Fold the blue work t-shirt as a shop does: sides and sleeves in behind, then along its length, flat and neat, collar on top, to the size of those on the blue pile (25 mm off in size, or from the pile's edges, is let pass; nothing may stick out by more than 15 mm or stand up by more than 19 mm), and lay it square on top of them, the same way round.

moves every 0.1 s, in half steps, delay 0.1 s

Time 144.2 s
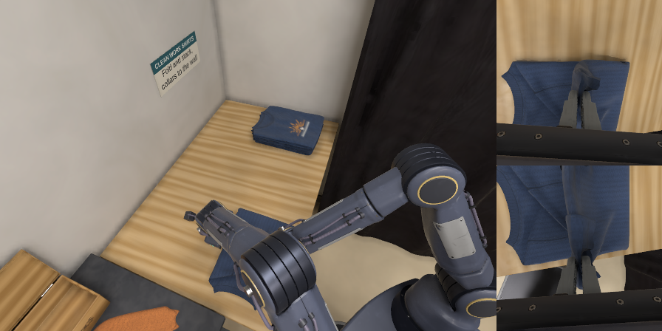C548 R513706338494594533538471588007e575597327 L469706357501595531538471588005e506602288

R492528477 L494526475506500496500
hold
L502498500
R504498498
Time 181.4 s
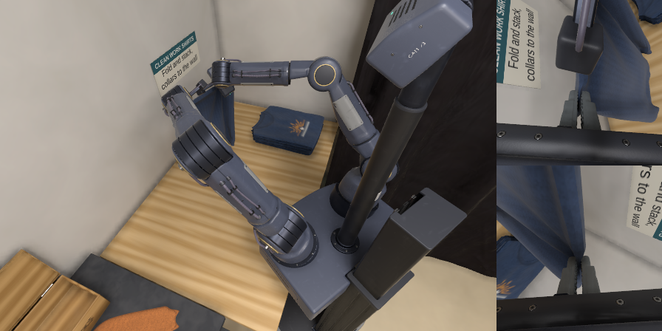C548 R463645491483562576446429546006e550604433 L435645458486561578554571454005e473590342

hold
hold
hold
R504498502 L504498502
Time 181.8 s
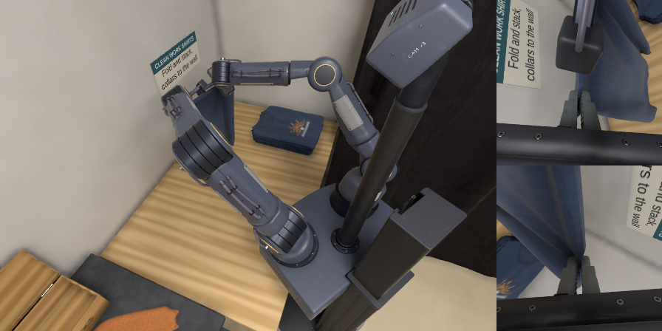C548 R463645491483562576446429546006e550604433 L435645458486561578554571454005e473590342

R506498506 L508498505
R507496513502498502500 L509496511502498502500
R511494517 L513494515
R512494523502496502500 L518494522502496502500
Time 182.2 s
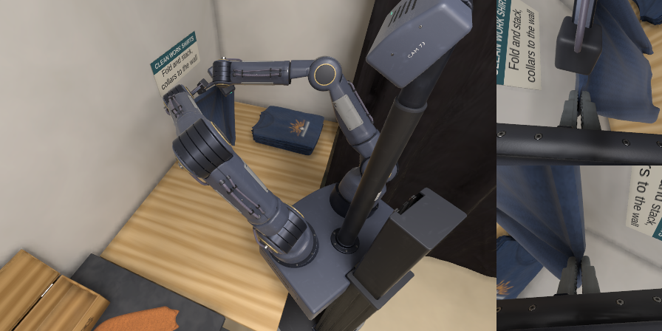C548 R464644493482562577446429545006e551604433 L435645460485561578554571455005e473590343

R514494529502496504500 L520492526502494504500
R517492537504494504500 L524492532504494504500
R519492542504494504500 L527490536504494504500
R520492546504494504500 L529492538504494506500
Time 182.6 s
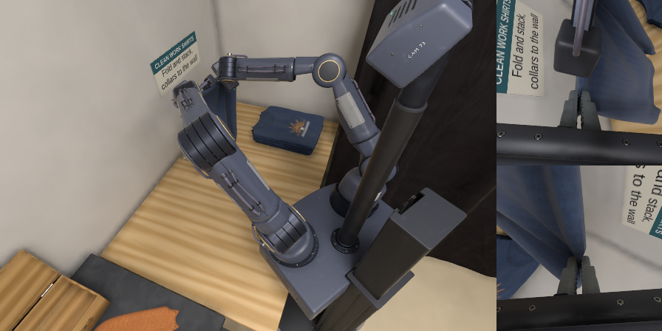C548 R466644500479560577446427542006e554603436 L439644466481559578554573458005e475590347

R522490550504492506500 L531492545506494506500
R526490554506492506500 L534490549506492506500
R528492556506492506500 L538490551506492506500
R527490560506492506500 L540492553506490506500
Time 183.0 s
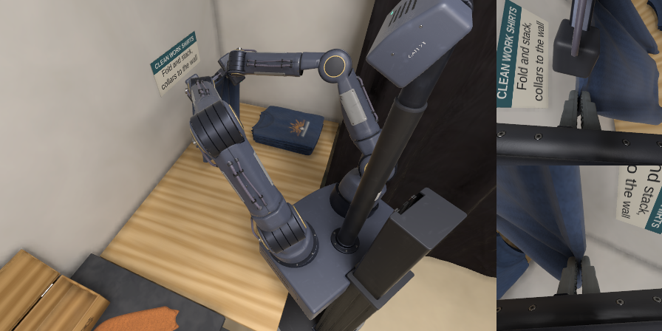C548 R469642509473558577447424538006e560602440 L444642474476556579553576462005e480589355

R529492563505490508500 L540494555506490506500
R531492563505490508500 L542494558506490506500
R533494565505490508500 L544492558505490508500
R533494567506490506500 L546494558505490508500
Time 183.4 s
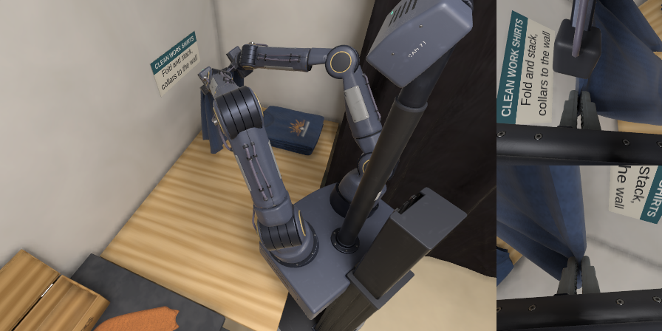C548 R476641524465553577449420532006e567602445 L453641488467552579551580469005e490588367

R535494567506490506500 L546494558506492506500
R535494565506492506500 L546496558506492506500
R535496563504492506500 L546498558504494506500
R535498561504494506500 L546498556504494506500
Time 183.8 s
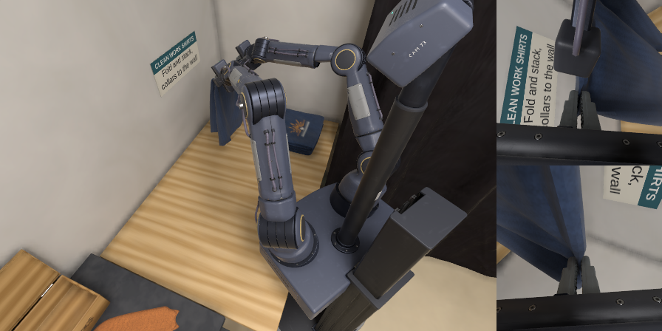C548 R482641538458549576451417526006e573604451 L462641500460548578549583474004e504590380

R537498561504494506500 L544498554504494506500
R534500555504494506500 L542498550504494504500
R532498551504492506500 L541500545504494504500
R530498547504494504500 L539500543504494504500
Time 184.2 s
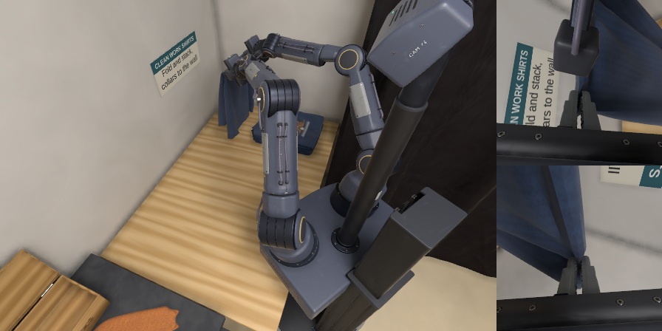C548 R489641550453546575453415523006e578608457 L470641511456545578547585477004e513596390

R531500545504494504500 L537500539504494504500
R529500540502496504500 L531500537504496504500
R525500536502496504500 L528500532504496504500
R522498530502496504500 L526500528
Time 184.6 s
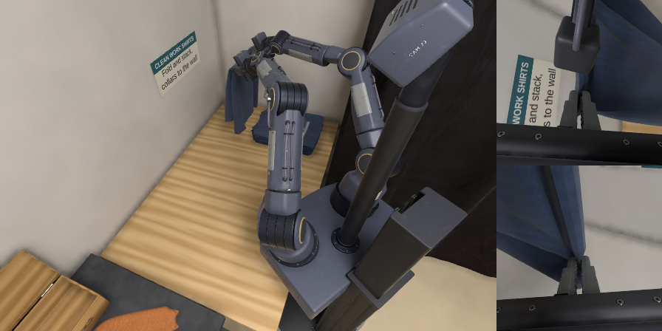C548 R496641561448544573455413520006e583614463 L479641521451542577545587481004e520603398

R520498526504496502500 L522500522502496502500
R517500519 L517500515
R511500515502498502500 L515500513502498502500
R507498509 L509498509
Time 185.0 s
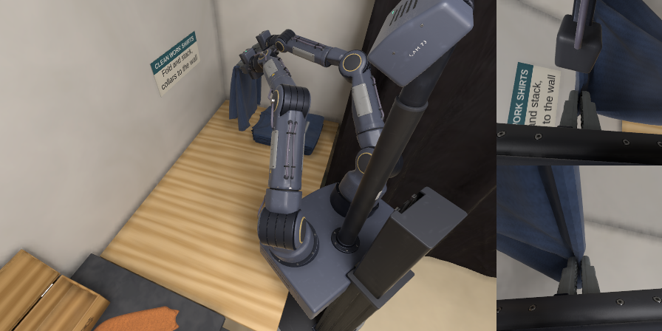C548 R499642567446542573456412518006e586618467 L483642526449541576544588482004e523609404

R504498504 L506498504
hold
hold
hold
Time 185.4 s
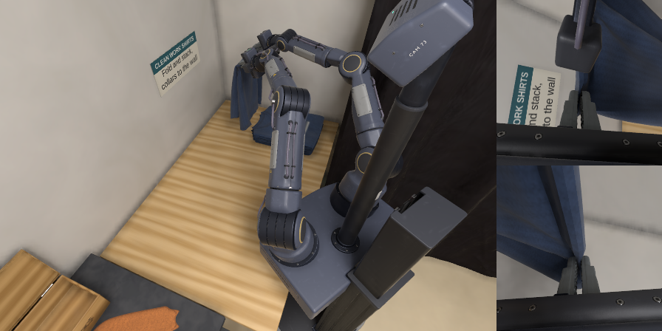C548 R500642569445542573456412518006e586620468 L484642528449540576544588483004e523611405

hold
hold
R496496494 L496498494
hold
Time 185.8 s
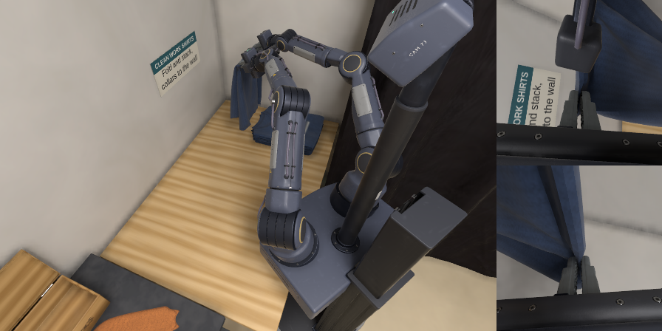C548 R500642569445542573456412518006e586620468 L484642528449540576544588483004e523611405

R496496494 L496496494
hold
hold
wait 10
Re487492493
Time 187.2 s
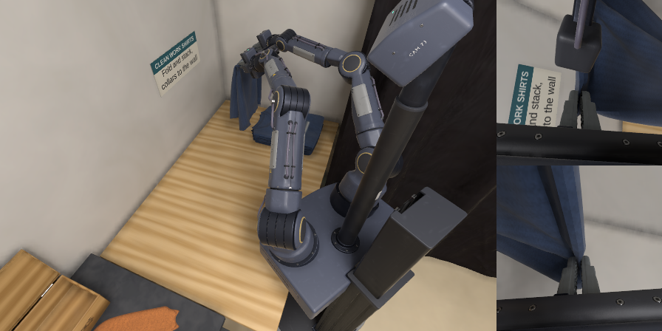C548 R500642568445542573456412518006e586620468 L484642528449540576544588483004e523610405

Re479484486
Re475482484
Re475486484
Re475488486
